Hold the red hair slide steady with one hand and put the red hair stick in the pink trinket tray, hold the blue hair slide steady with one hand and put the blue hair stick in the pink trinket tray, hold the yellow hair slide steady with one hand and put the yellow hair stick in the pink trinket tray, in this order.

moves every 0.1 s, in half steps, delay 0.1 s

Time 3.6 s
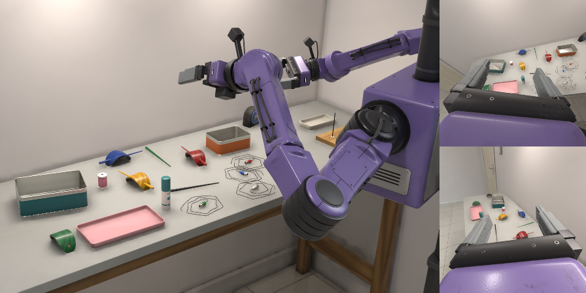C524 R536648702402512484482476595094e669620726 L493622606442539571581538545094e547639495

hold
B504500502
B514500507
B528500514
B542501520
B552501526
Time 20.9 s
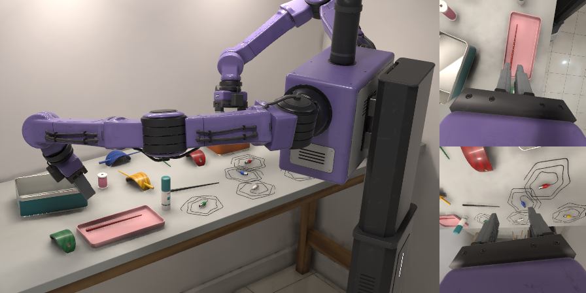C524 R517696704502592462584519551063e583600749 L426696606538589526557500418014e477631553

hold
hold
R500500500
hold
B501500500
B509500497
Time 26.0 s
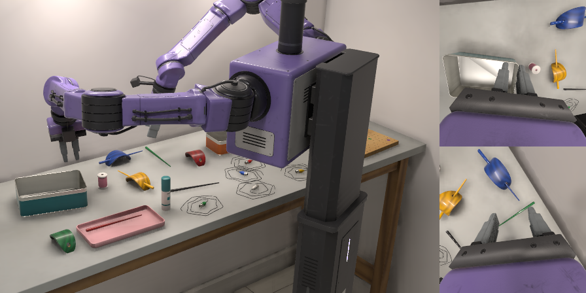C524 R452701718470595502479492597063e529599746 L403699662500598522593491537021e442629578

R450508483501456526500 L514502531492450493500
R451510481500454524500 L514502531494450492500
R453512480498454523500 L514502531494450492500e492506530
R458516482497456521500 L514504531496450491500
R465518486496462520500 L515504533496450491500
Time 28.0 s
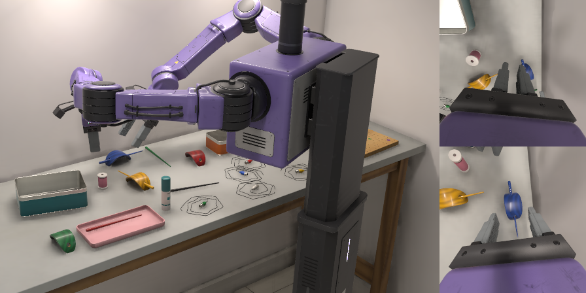C524 R436707712450583478436481574063e528615754 L416703689504598518473483595021e439634600

L512514530507450492500
L511518528507454492500
L507518525508458494500
L505518520506466495500
L502516514505474497500
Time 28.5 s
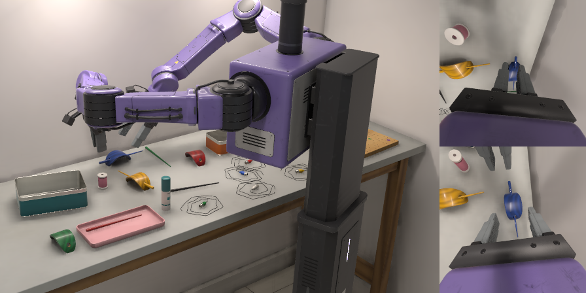C524 R436707712450583478436481574063e528615754 L418706695502597524443481580021e439637602

hold
hold
hold
hold
hold
R492510497 L500514504
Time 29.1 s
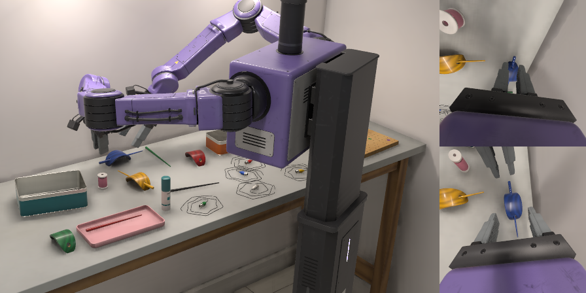C524 R436707712450583478436481574063e528615754 L418708696501597526436480574021e439638602

R484524494 L498528510
R473542489 L497550517497500499500
R465556486 L496564520
R465554486 L498566519
R471546489 L500556515
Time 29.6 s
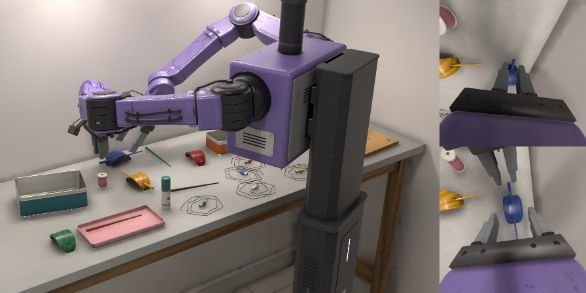C524 R432713710450584478436481574063e523622751 L418715699501597525436481574021e439643607

R481528493 L502536508
hold
hold
R500502500501500502474
hold
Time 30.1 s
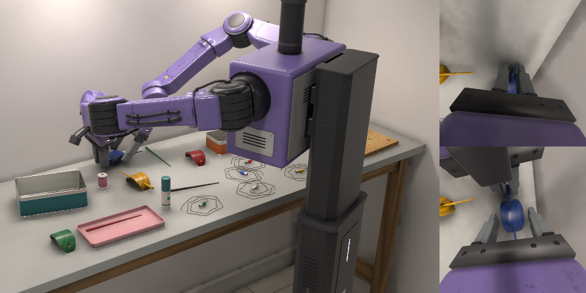C524 R429718709450583478436481574063e521626749 L418721700501597525436482574021e440645609

hold
hold
L500500500500502500479
hold
hold
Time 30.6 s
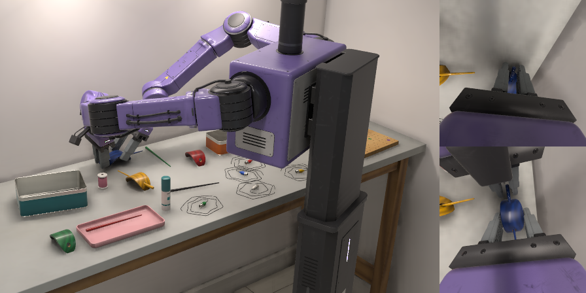C524 R429718709449583478436480574045e521626749 L418721700501597525436481575007e440645609

hold
hold
hold
L489498492
L479498483
L464498470
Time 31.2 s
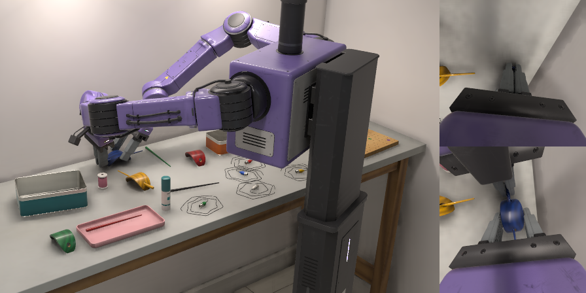C524 R429718709449583478436481574045e521626749 L417721699501597525437481575006e440645609

L455498459
L447498452
L441500448
L437500446
L437500446
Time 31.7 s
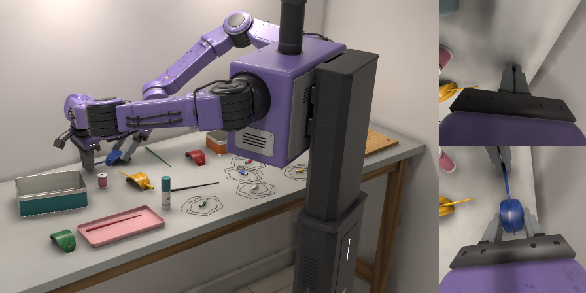C524 R429718709449583478436480574045e521626749 L407721691501597525437481575006e440644604

L436500444
L437498446
L439494445
L444486451
L456462463
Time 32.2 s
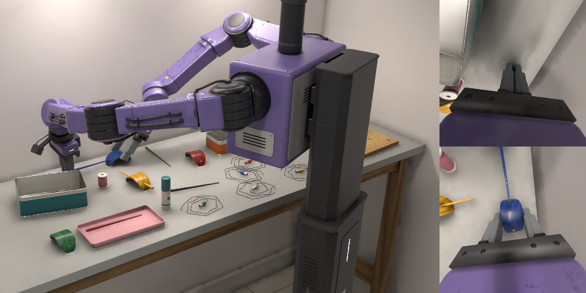C524 R429718709449583478436481574045e521626749 L394720679501597525437482575006e439644600

L470438474
L485432487
L493442494
L499464498
hold
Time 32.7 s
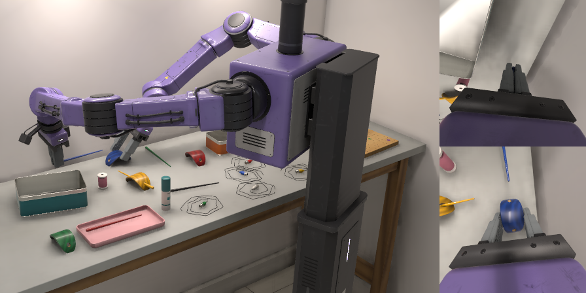C524 R429718709449583478436480574045e521626749 L390709676501597525437481575006e439639597

hold
hold
hold
L505492491
L511484477
L524474456e507492439
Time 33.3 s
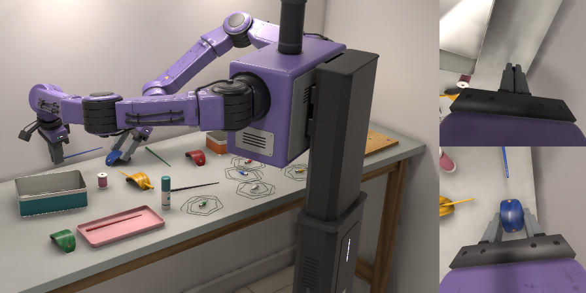C524 R429718709449583478436481574045e521626749 L390708676501597525436481575006e439639597

L533466434
L545460413
L554460398
L560464388499502498500
L564468382
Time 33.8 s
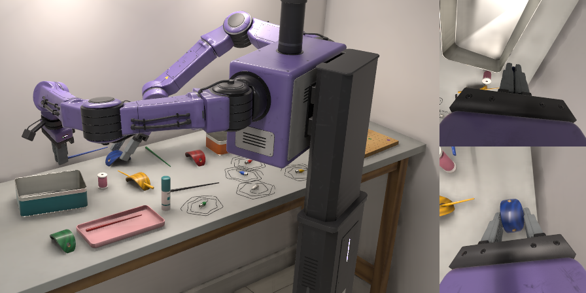C524 R429718709449583478436480574045e521626749 L399700658500597525437480575006e443635574

L565476379
L565482379
L565490379499502498500
L565496379
L566506377
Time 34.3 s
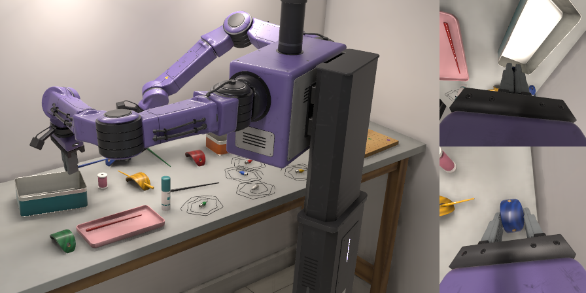C524 R429718709449583478436480574045e521626749 L410697636500597525437481575006e454633556

L566514377499502498500
L565522379
L562532383
L557540394499502498500
L550546408
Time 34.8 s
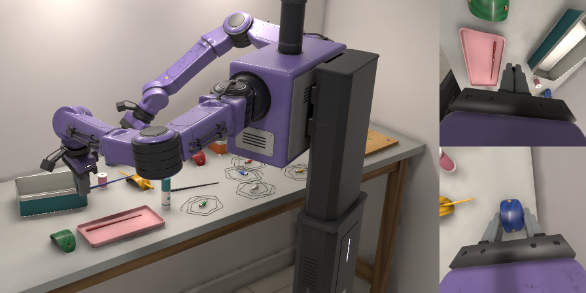C524 R429718709449583478436480574045e521626749 L423701610501597525438481576006e479635536

L537546432e559496475
L524540456
L513526476
L506514489
hold
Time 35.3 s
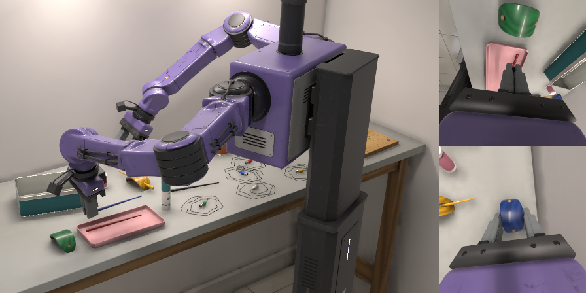C524 R429718709449583478436481574045e521626749 L428708601502597525438481576006e487635532

hold
R500500500
hold
L501502502
L505510502
L510524502
L512542501
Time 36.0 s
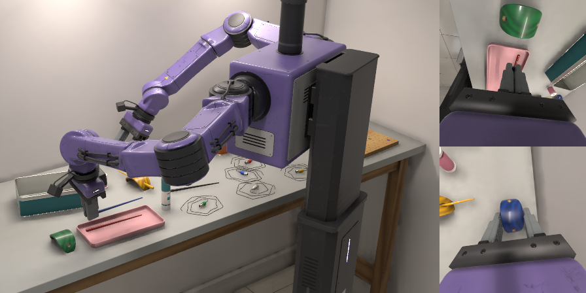C524 R429718709449583478436481574045e521626749 L428709601502597525438481576006e487635532

L512556501
L510556502
L507548501
L504530500
L502516499500498500515
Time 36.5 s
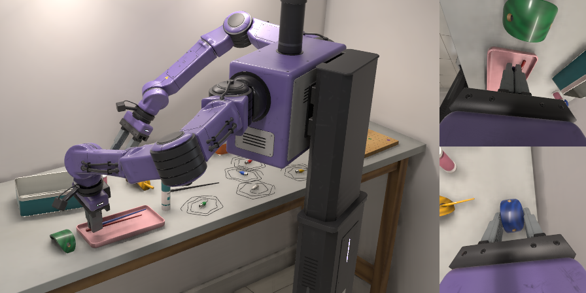C524 R429718709449583478436481574045e521626749 L430718601502597525438482577006e485635533

L502506499500500500507
L500502500
L500500500500500500500
hold
hold
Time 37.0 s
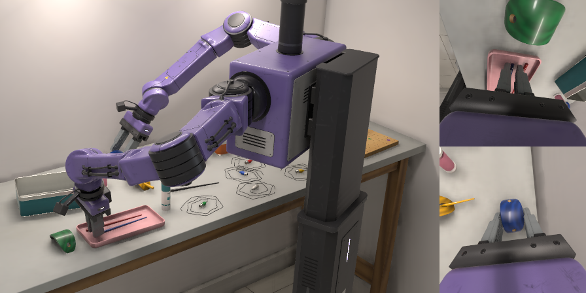C524 R429718709449583478436481574045e521626749 L430721601502597525438482576013e485635533

R500500500500500500518 L500484504
R502498499 L500468509500502500500
R510488502 L502452528499512503500
R521474503500502500500e511462506 L502444547497522504500
R539460497497510499500 L505446568497534504500
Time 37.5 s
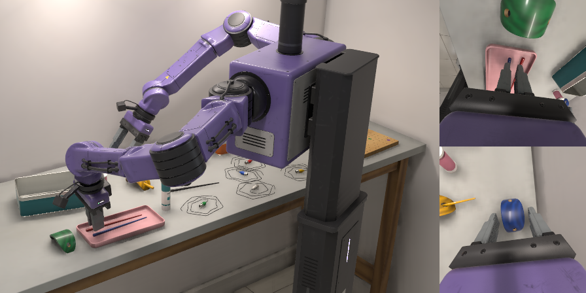C524 R429717709449583478436480574063e521625749 L430716603502597525441481578013e485635533

R554454488493518499500 L506454583496542506500
R563458479490530498500 L507464591496548506500
R564466472488538497500 L507472596497550508507
R560476463486544498500 L506478599497552508500
R554482459485548500500 L507482600497552508500
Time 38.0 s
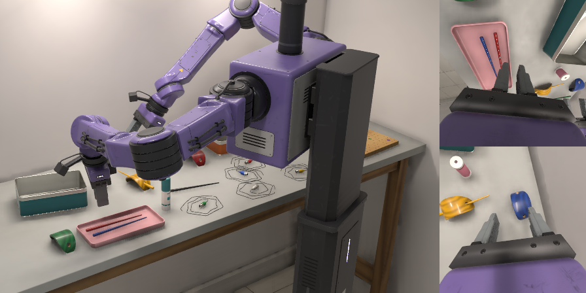C524 R441709705446583483452486586063e525609748 L432707622505598521471481594020e471635540

R548484456484550503500 L506484603500552509500
R544484453485550505500 L506486603500550509500
R541484450485550505500 L508488602500550509500
R539486446486550507500e494514501 L507490600502550508500e430500577
R538490445486550507500e480518485 L508492602502550508500e436502581
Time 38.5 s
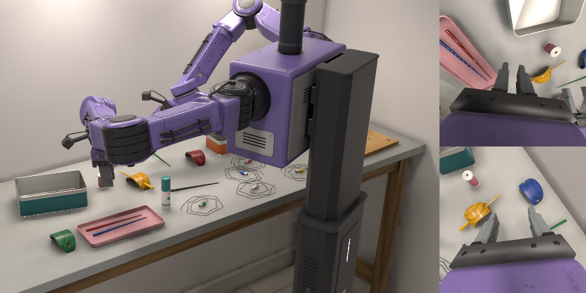C524 R450706696440580494484495599063e526612751 L433704642506598518506482598020e455634554

R536492444486550509500 L506494603502550508500
R533494443486550509500 L507496605504550509500
R530496442486548509500 L506498603504550509500
R528496441489548510500 L508500602506550508500
R527496439489548510500 L508504602506550508500
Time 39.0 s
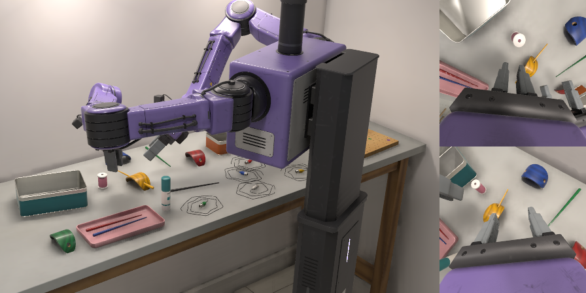C524 R456705685436577508518504598063e519616744 L435704663507598517541482589020e444634572

R521498437490548511500 L507510596505548506500
R517500437490550511500 L507516585505544506500
R512502437493550512500 L505522564504536505500
R506504438493548512500 L507526543504526505500
R498508444494546511500 L504520522
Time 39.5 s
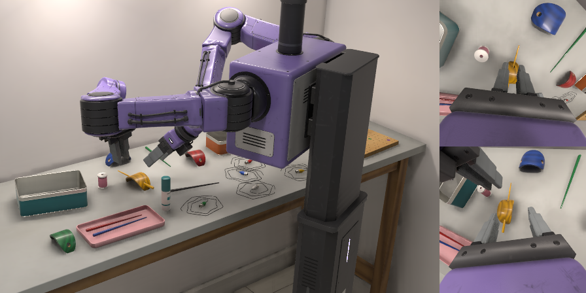C524 R459705672436573526550513586063e510620727 L436707679508598518565481574020e440635587

R490512454494542511500
R485516472496534511500e483538444
R485518487497524508500e489538468
R489512496498514505500e494530487
hold
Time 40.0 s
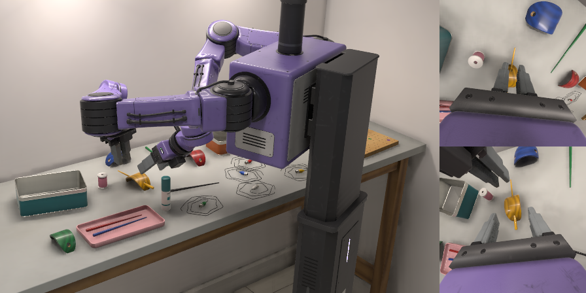C524 R457708666439569538566519572063e506626716 L436708680508598518567481572020e440636588

R497502499
L502500499
hold
hold
R494510505 L501512502e500514504
R483520510e500528509 L504528503
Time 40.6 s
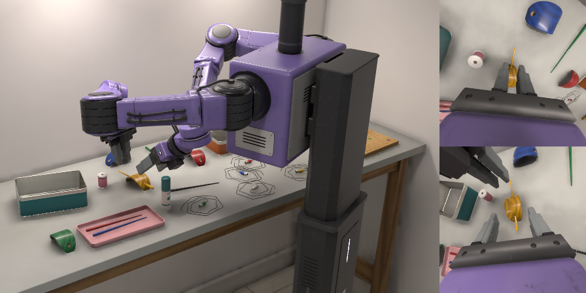C524 R456708666439569538567520572063e506628716 L436709680508598518567481572020e440636588

R470536516e500546513 L505550506
R459546521e501552513 L504564509e500522509
R460546523 L505564511e500530518
R467538520 L506554508
R480524514 L504534505
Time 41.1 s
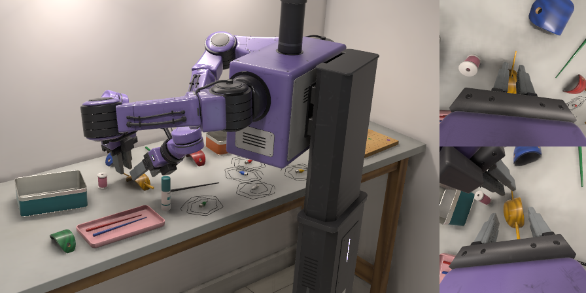C524 R450715670439569539567519571063e506636718 L437719681508598518567481572020e440641591

R490510507500500500500
hold
R500500500500500500474
hold
hold
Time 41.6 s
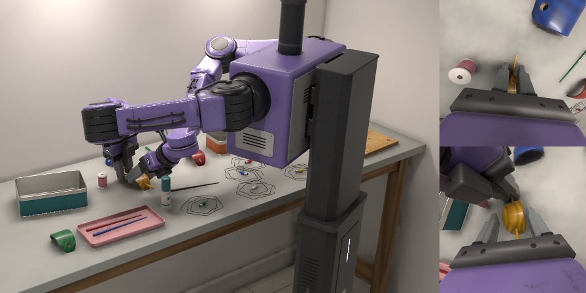C524 R448718671439569539567519572045e506637718 L438722682508598518567481572020e440642592

hold
L500500500500500500480
hold
hold
hold
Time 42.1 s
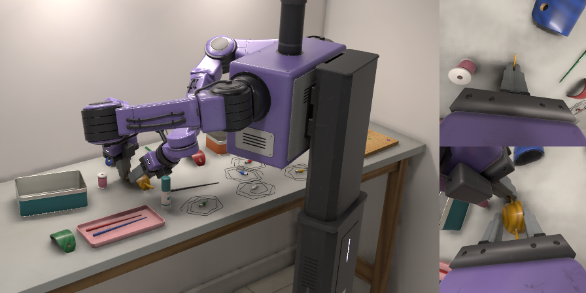C524 R448718671439569539567519572045e506637718 L438722682508598518567481572003e440642592

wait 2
L492500511
L481498520
L464496532501498502500
L452494540504494505500
L446490541509490509500
L445486534513486514500
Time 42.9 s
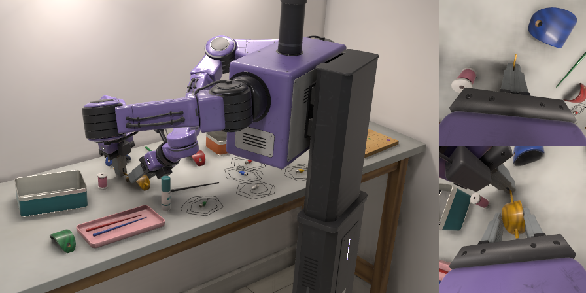C524 R448717671439569539567519572045e506637718 L433721686507598519567481572003e439642596

L448480526515482517500
L448476522517480517500
L444472522515482517500
L440470523513484514500
L447466523505488506500
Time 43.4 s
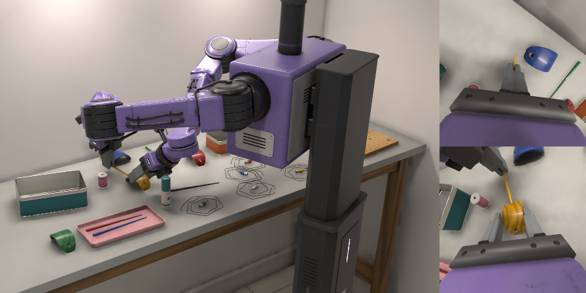C524 R448717671439569539567519572045e506637718 L421717692494596529559480578003e439642597

L458464519496494495500
L474460515488498484500
L487458510483500477500
L494462507484500479500
L499470503485500483500
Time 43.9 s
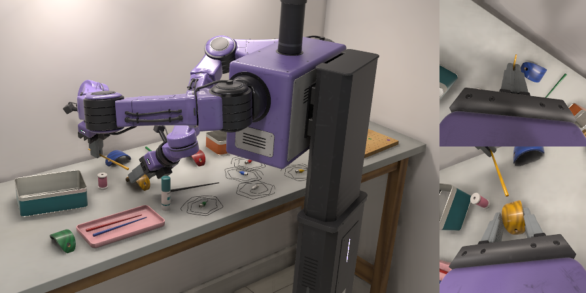C524 R448718671439569539567519572045e506637718 L414711695497597525555480581003e439639603

L501482502
hold
L500496500
hold
hold
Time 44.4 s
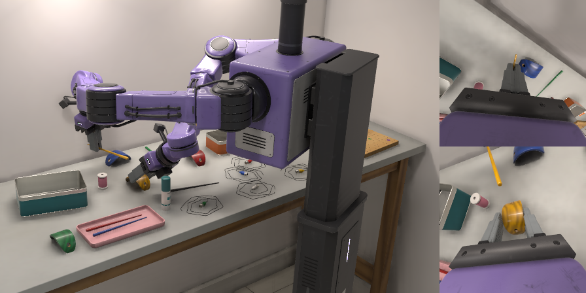C524 R448718671439569539567519572045e506637718 L414707696504598519554482582003e439637607

L496496486500496500500
L490494469500490500500
L482490438500480500500
L478486411500472500500
L477484385499464498500
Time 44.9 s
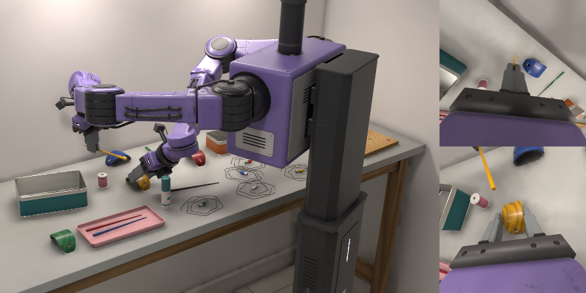C524 R448718671439569538567519572045e506637718 L412706688502598520547482587003e439636600

L480482368499458498500
L487482358499454498500
L493484353499454498500
L504486352499454498500
L510488352500454500500
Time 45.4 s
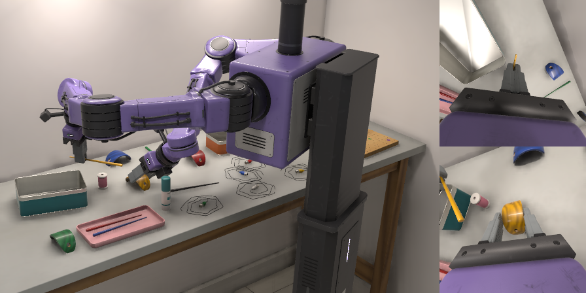C524 R448718671439569539567519572045e506637718 L409702661497598520519481596003e444633574

L519490352500454500500
L528494352499454498500
L539496356499454498500
L549500358497452499500
L558502365497452499500
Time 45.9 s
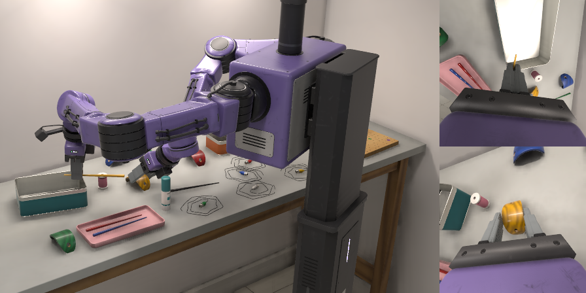C524 R448718671439569539567519572045e506637718 L413701634491598519491480598003e456634554

L569506369497452499500e622508408
L582512378499454498500e631502417
L591518387499454498500
L596524402499456498500
L594530423497460499500
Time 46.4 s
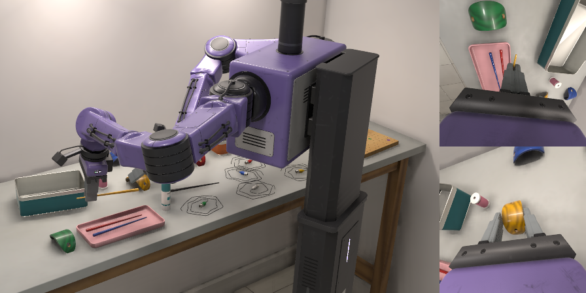C524 R448718671439569539567519572045e506637718 L429703607485598514457481588003e486635532

L579532448497468499500
L558532468500478500500
L534522484500486500500
hold
hold
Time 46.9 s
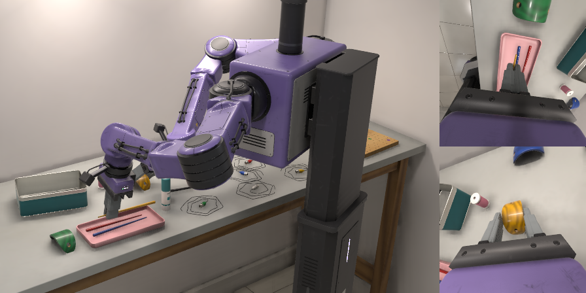C524 R448717671439569539567519572045e506637718 L440709600483598511444481581003e499635529

L502502499
hold
hold
L499512498
L498524496
L496544495
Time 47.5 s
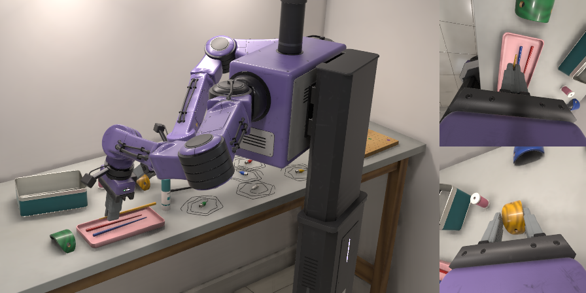C524 R448717671439569539567519572045e506637718 L440710600483598511443481580003e499635529

L495556494
L496556495
L498548496500500500500
L500530500
L500516500500500500514
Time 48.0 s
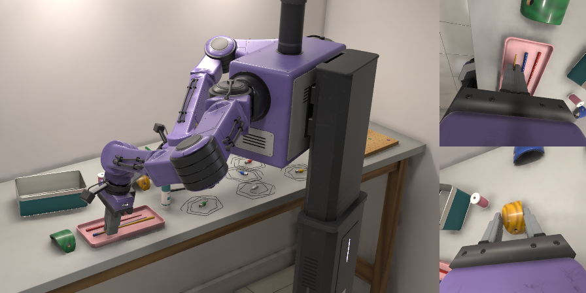C524 R448718671439569539567519572045e506637718 L440720599484598511443481580003e496635530

L501504502500500500510
hold
hold
hold
L500500500
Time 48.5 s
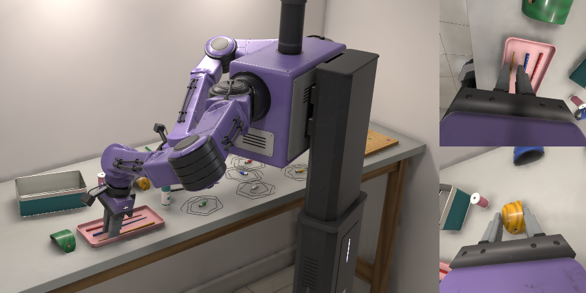C524 R448717671439569539567519572045e506637718 L440721599483598511443481580017e495636530

hold
hold
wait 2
R500500500500500500518 L500486500
R500498500 L497470499
R499490498 L489444494
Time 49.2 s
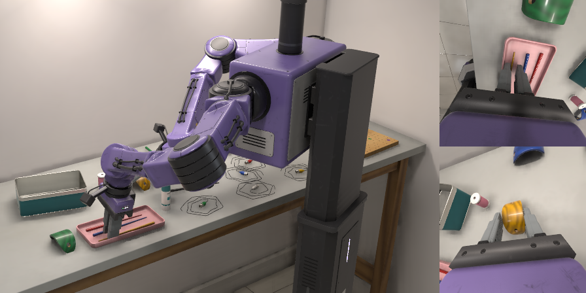C524 R448718671439569539567519572063e506637718 L439720599484598511443481580013e496636530

R499476498 L475422489e518492496
R492458506 L460406481e514490496
R492440515502500499500 L446396474
R521428521507502497500 L441400472
R558422519513502494500 L442408474500500500540
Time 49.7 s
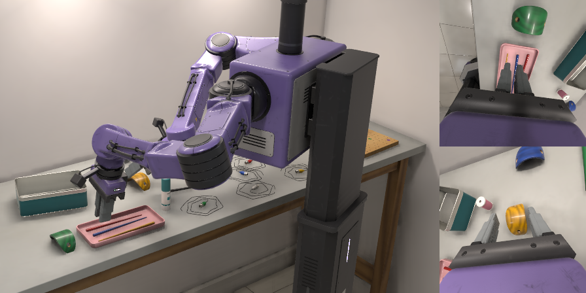C524 R447712672439569539567519572063e506634720 L434706596483598511443481580013e498634529

R590424513513502494500 L450426479500500500540
R604426511 L463444482500500500540
R604434509498502501500 L477466489500500500540
R594444507491500504531 L489484496500500500537
R572456508489500505500
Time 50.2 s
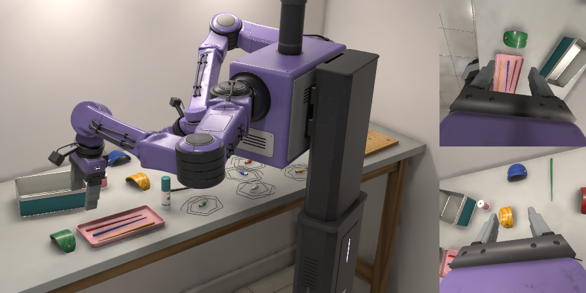C524 R463697674441569542568514572063e509620724 L425691592483598511443481580087e496634530

R553468509
R532480507496500502500
L499500498
hold
hold
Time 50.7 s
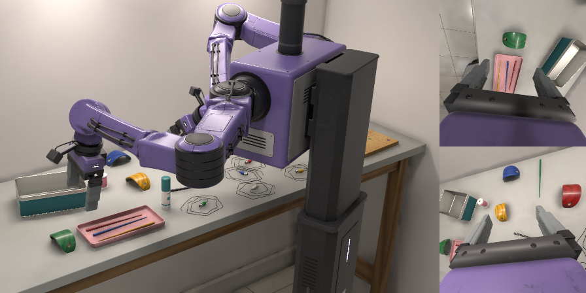C524 R473691675439569539567519572094e512615729 L424691592483598511444481580093e496634530

hold
hold
hold
hold
hold
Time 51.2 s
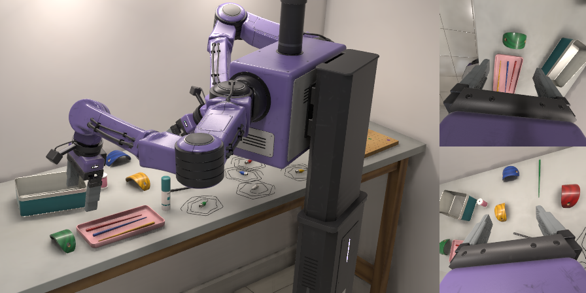C524 R473691675439569539567519572094e512615729 L424691592483598511443481580093e496634530

hold
hold
